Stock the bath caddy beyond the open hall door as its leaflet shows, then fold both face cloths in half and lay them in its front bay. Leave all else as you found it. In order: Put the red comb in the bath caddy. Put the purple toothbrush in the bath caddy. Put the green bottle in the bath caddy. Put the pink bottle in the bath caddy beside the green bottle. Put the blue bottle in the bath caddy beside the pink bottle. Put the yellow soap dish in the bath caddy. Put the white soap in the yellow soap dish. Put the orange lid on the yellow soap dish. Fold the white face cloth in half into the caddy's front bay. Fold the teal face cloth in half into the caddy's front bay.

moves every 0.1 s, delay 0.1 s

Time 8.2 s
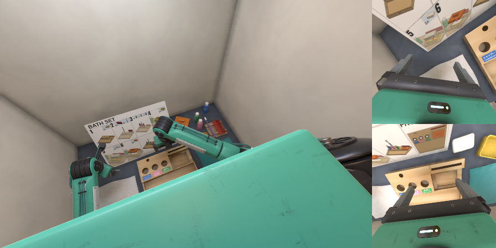C557 R475689332500600500593500536110e560647297 L399689306488594532590524463110e428655201 E479557

R511501517e503500500
R520502530e505500498
R531503541e508500498
R542503551501501500500e511499500
R553504556e513499499
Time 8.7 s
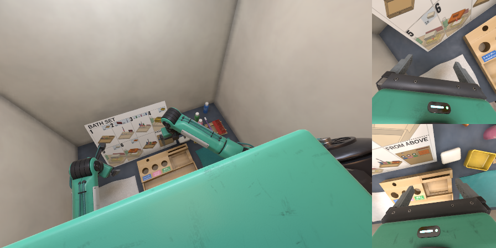C557 R487690349500600500594500535110e563647297 L399689306488594532590524463110e429655201 E479557

R564504558e514499499
R572504556e515499499
R576504550e515499499
R578504542e515498498
R577503534500501499500e514498498
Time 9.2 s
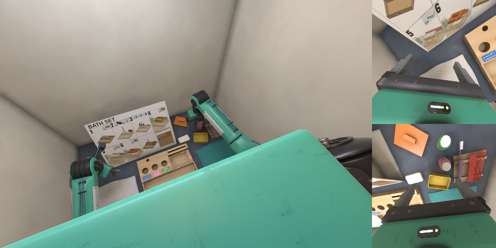C557 R524692376500600500594500535110e571646296 L399689306488594532590524463110e428655201 E479557

R572503526e513498498
R561503518e511499498
R547502511501500500500e509499498
R531501506e505499498
R515501502e502500499
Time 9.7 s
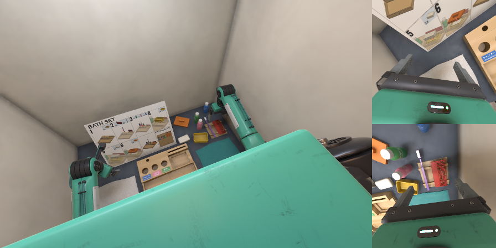C557 R552693385499600500594501534110e576645296 L399689306488594532590524463110e428655201 E479557

hold
R500500499
hold
hold
hold
hold
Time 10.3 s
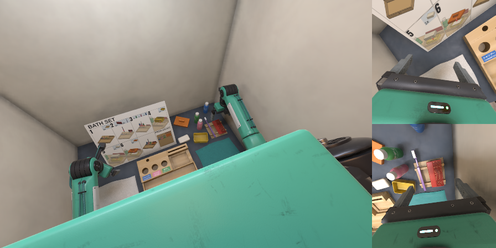C557 R553693386500600500594500534110e576645295 L399689306488594532590524463110e428655201 E479557

R501500499
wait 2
R500500498
hold
R500502499500500500460
R500511500
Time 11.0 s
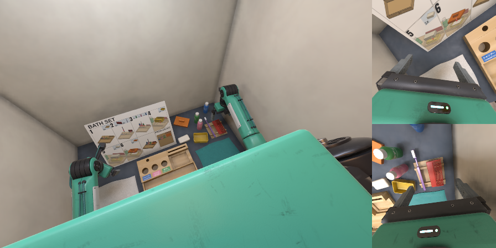C557 R554693385500600500594500534100e576645295 L399689306488594532590524463110e428655201 E479557

R501521501
R501528501
R501529502500499500500
R501530502
R502529502
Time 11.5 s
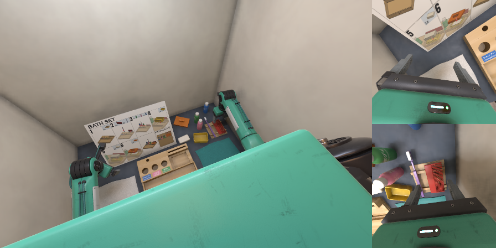C557 R554706387500600499594500535070e574646296 L399689306488594532590524463110e428655201 E479557

R501528501
R501526500
R500524499
R500520499
R500512499
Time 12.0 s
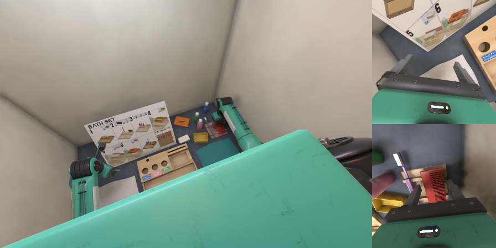C557 R555719387500600500594500535070e572645298 L399689306488594532590524463110e428655201 E479557

hold
hold
hold
R500500499500500500460 L500501499500500500460
R500500499500500500460 L500501499500500500460
R500501500500500500460 L500501499500500500460
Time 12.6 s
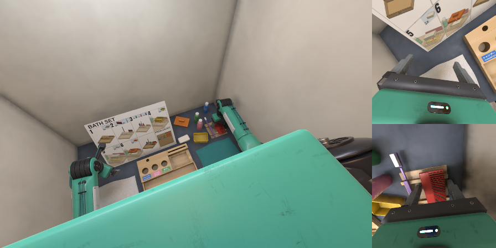C557 R555720387500600500594500535056e571645298 L399689306488594532590524463087e428655201 E479557

R500501499500500500490 L500500499500500500460
R500501499500500500490 L500500499500500500472
R500501499500500500490
R499494498
R497483495500501502500
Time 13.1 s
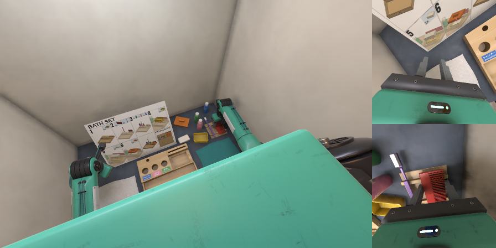C557 R555720387500600500594500535055e572645298 L399689306488594532590524463032e428655201 E479557

R491476486499501505500
R482478472497502509500
R472482460496503513500
R466484454496504517500
R463484452495504518500
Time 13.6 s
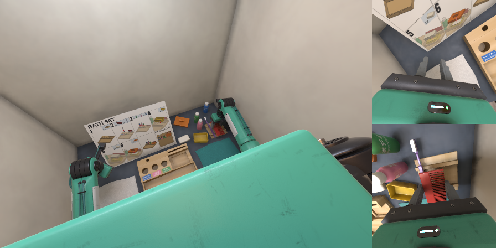C557 R545710375485599497594515531055e573650283 L399689306488594532590524463032e428655201 E479557

R460484452495504519500
R456483454495504519500
R453483459495505519500e475508463
R449483464495504519500e470506468
R445483469495504519500
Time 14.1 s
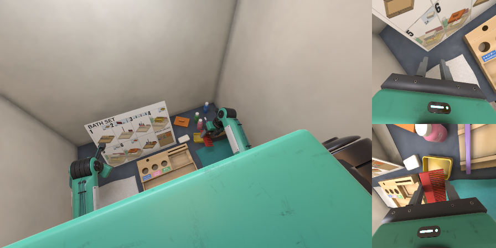C557 R523701353453588492585548521055e562655264 L399689306488594532590524463032e428655201 E479557

R443482474495504519500
R442482478495505519500
R444483481496504518500
R449484484496503516500e466498484
R460488487497503513500
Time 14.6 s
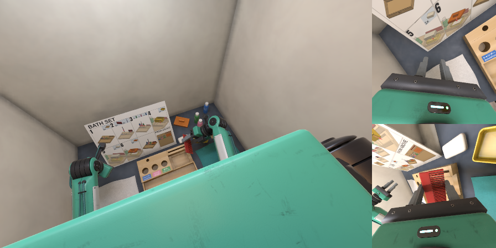C557 R494692341427567490567574511055e545655254 L399689306488594532590524463032e428655201 E479557

R475495492498502509500
R487501495499501505500
R494504498
R497505498500500501500
R497505498500500501500
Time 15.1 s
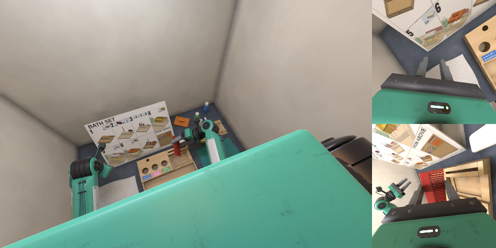C557 R483690338419558490558581507055e540655251 L399689306488594532590524463032e428655201 E479557

R497504498
hold
hold
R501501499
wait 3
R501501499 L502500499
hold
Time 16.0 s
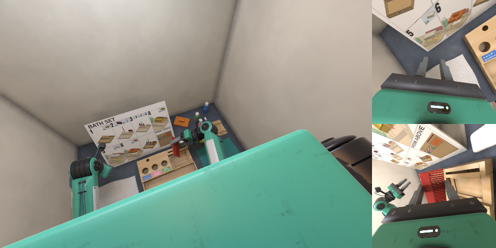C557 R482692338419558490557582507055e540655251 L399689306488594532590524463032e428655201 E479557

hold
R501500500
hold
hold
L506501501501499498500
L519501507501496493500e504501506
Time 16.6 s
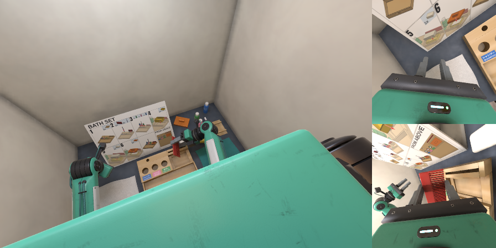C557 R483692338419558490557582507055e540655251 L400689306489594532590523464032e429655201 E479557

L538500516501492486500e506502514
L556498524501489479500e509502521
L571494528500486473500e513502526
L582488530497485469500e515502531
L588482528494486468500e516501533
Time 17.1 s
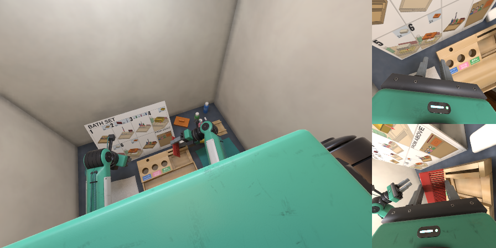C557 R483692338419558490557582507055e540655251 L430686318518593532598486484032e435656212 E479557

L586477523491487470500e515499533
L579474517489489473500e514498530
L567475512489492478500e512497526
L552479507491495483500e510497521
L532486503493498489500e506498513
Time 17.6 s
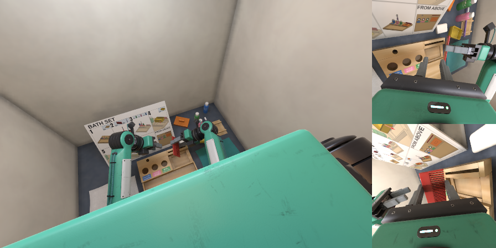C557 R483692338419558490557582507055e540655251 L467674327551583523584446507032e442655226 E479557

L514493500497499495500e503499506
hold
hold
hold
L506509500
L513517501
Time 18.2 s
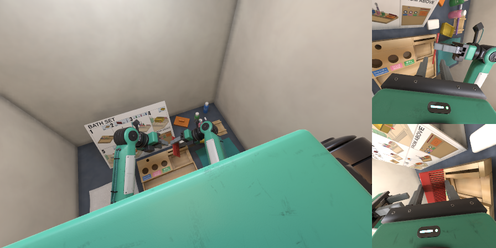C557 R483692338419558490557582507055e540655251 L471673327555581521581443510032e443655227 E479557

L517521502
L517521502
L515521502500500499500
L513519501
L512517501
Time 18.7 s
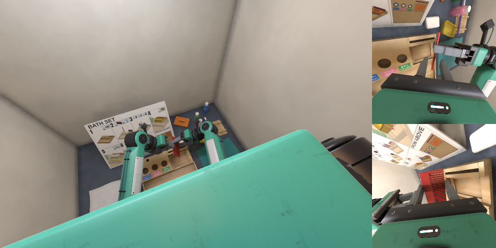C557 R483692338419558490557582507055e540655251 L479683329555581520581442510032e446654226 E479557

L511515500
L507509500
L503504499
hold
hold
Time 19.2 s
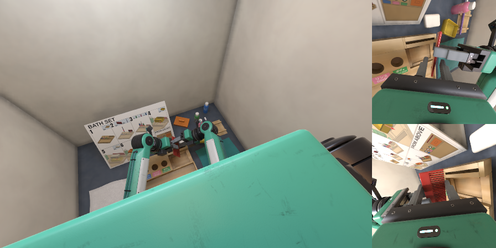C557 R483692338419558490557582507055e540655251 L483688329555581520581442510032e448654226 E479557

hold
L500500499500500500468
hold
hold
hold
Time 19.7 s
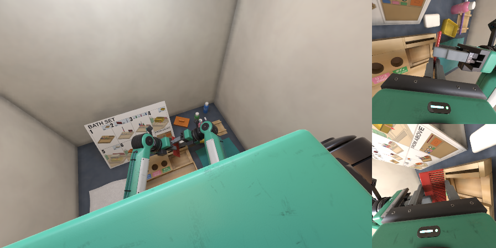C557 R482692338419558490557582507055e540655251 L483688329556581520581442510005e448654226 E479557

hold
hold
R501500499500500501517
hold
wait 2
R507497499
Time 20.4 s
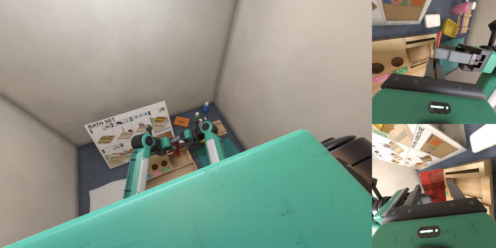C557 R483692338419557490557582507072e540655251 L483688329555581520581442510005e448654226 E479557

R518489501500500499500
R534483502502500495500
R549480502505499489500
R555486500509497482500e533502497 L501502500502503502500
R553495498512496476500e535500495 L500503501503509505500
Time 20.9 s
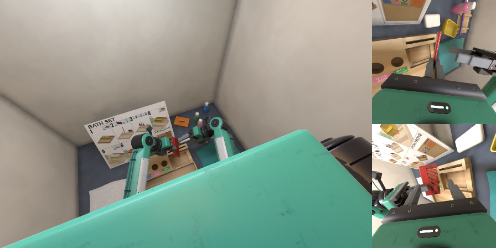C557 R501684339428569493568572513072e551656250 L483688329555581520581443508005e447654226 E479557

R549503496514495472500e536499492 L499505503505517508500
R547506496514495471500 L499507505506524511500
R546506497515495470500 L499510506507528513500
R545505497515495471500 L499509507508529513500
R540504497513496474500 L498509506508529513500
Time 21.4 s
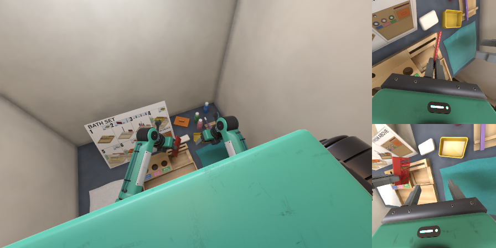C557 R526686337472596511592523533072e570654245 L482692332545589509586460467005e437653238 E479557

R531502497509497480500 L498508506508529513500
R519501498506498487500 L498508507508529513500
R509501499 L498509508508529513500
R502501499501500499500 L498509508508528513500
L498508507508528513500
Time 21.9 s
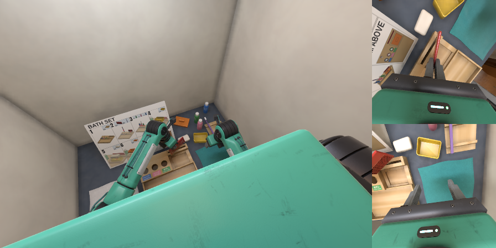C557 R535686337492598519593501537072e577652243 L481697336526597503562486423005e429648251 E479557

L498506507507525511500
R500500499 L499505505505519509500
L499503503503512506500
hold
L500500500501501500500
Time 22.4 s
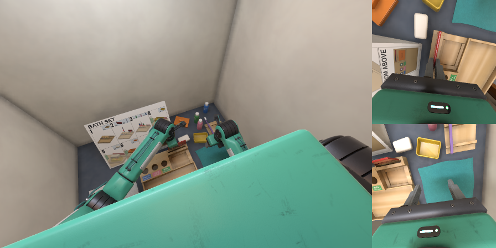C557 R535686336492598519593501537072e577652243 L481699339513599505537500407005e426645257 E479557

hold
hold
hold
L498503496
L497506494
L497507494
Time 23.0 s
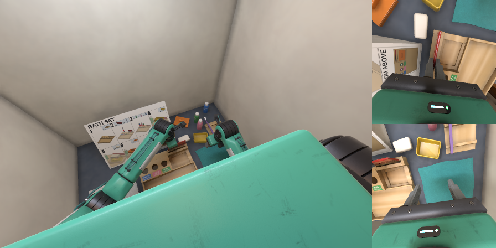C557 R535686337492598519593501537072e577652243 L480700338514599506537500407005e425645256 E479557

L499507497
hold
hold
hold
hold
L500493498500501500500
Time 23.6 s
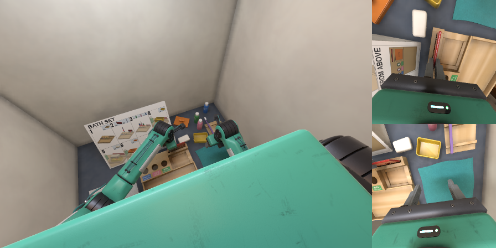C557 R535686337492598519593501537072e577652243 L480702337514599506537500407005e425646255 E479557

L500487497500502500500
L499489498
hold
hold
hold
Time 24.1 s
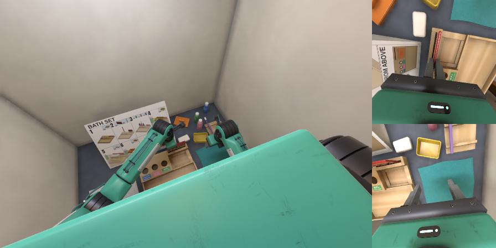C557 R535686337492598519593501537072e577652243 L480698337514599505536500407005e424645255 E479557

L501502499
L500504499
L500506499
L500506499
L500506499
L500506499
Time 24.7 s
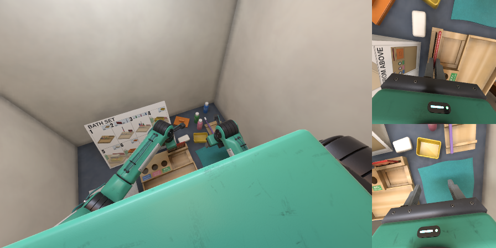C557 R535686337492598519593501537072e577652243 L480700337514599505536500407005e425646255 E479557

L500507498
L500507498
L500506499
L500506499
L500500499
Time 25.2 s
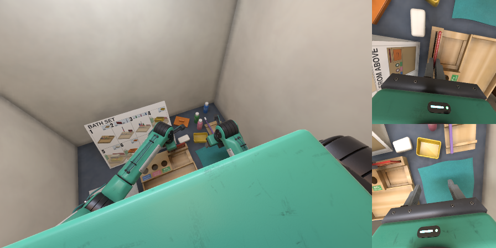C557 R535686337492598519593501537072e577652243 L480703337513599505536500407005e425646255 E479557

hold
hold
hold
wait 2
L500492500
L501486500
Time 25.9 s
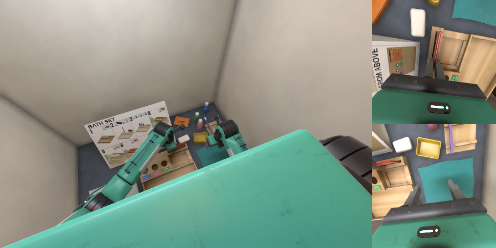C557 R535686337492598519593501537072e577652243 L480703337514599505536500407005e425646255 E479557

L500491499
L500502498
hold
hold
L500501499
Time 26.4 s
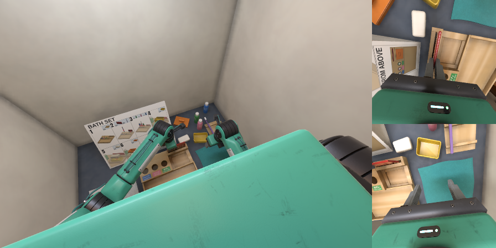C557 R535686337492598519593501537072e577652243 L480700337514599505536500407005e425646255 E479557

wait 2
L500502499
L500504499
L499505499
L500505499
L500506499
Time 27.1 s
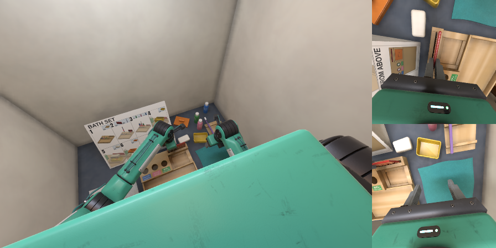C557 R535686337492598519593501537072e577652243 L480702337514599505536500407005e425646255 E479557

L500506499
L500506499
L500500499
hold
hold
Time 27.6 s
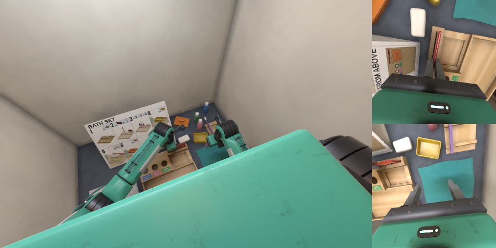C557 R535686337492598519593501537072e577652243 L480703337514599505536500407005e425646255 E479557

hold
hold
hold
L500492499
L500485499
L499490499
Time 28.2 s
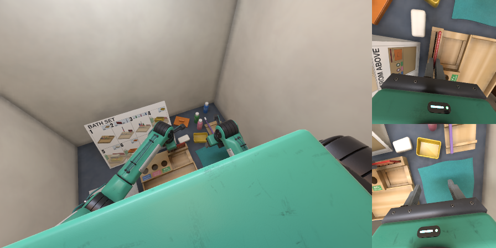C557 R535686337492598519593501537072e577652243 L480700337514599506536500407005e424646255 E479557

L499501498
L500505499
hold
hold
hold
L500501499
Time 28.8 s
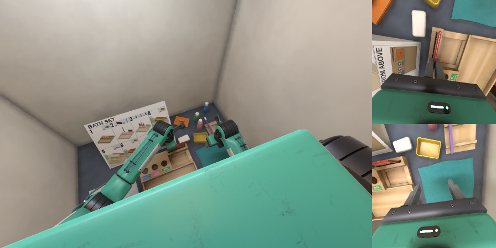C557 R535686337492598519593501537072e577652243 L480700337514599505536500407005e424646255 E479557

L501504499501501500500
L501506499
L501506498500500500500
L500506499
L500506499
L500506499
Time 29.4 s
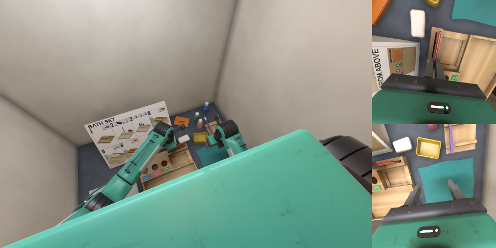C557 R535686337492598519593501537072e577652243 L480703337514599505535500406005e425646255 E479557

L500500499
hold
hold
hold
hold
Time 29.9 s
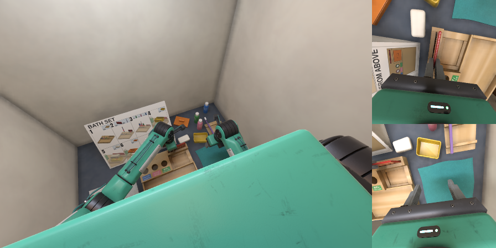C557 R535686337492598519593501537072e577652243 L480703337514599506535500406005e425646255 E479557

hold
L500493499
L500487499
L500492499
L500502499
L500505499
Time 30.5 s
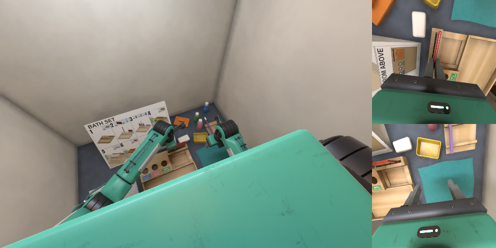C557 R535686337492598519593501537072e577652243 L480700337514599506535500406005e424646255 E479557

hold
hold
hold
L500502499498498501500
L500503500497497501500
hold
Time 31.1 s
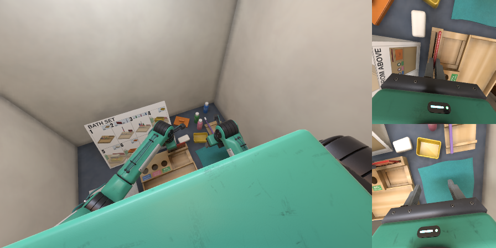C557 R535686337492598519593501537072e577652243 L480702337513599504537499407005e426645256 E479557

hold
hold
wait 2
L500502499
L500504499
L501506499
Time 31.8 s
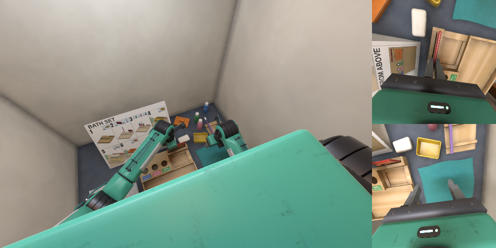C557 R535686337492598519593501537072e577652243 L480702337513599503538498407005e426645256 E479557

L501506499
L500506499
L499506499
L500507499
L500506499
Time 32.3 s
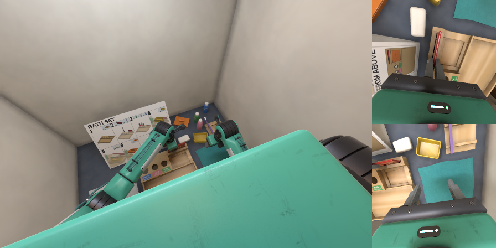C557 R535686337492598519593501537072e577652243 L480705337513599503538498407005e427645256 E479557

L500506499
L500506499
L500507498
L500506499
L500506499
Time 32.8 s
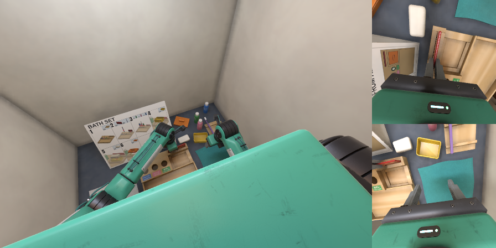C557 R535686337492598519593501537072e577652243 L480708337513599503538498407005e427645256 E479557

L500506499
L500506499
L500506499
L500505499
L500500499
